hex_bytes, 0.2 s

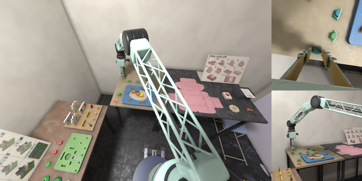R -151 780 924, 0 100 0, -11 0 -99, 50. Base. Camera 1582, 0 76 65, 100 0 0

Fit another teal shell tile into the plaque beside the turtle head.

8007FF8487FE80180EB7F800800800
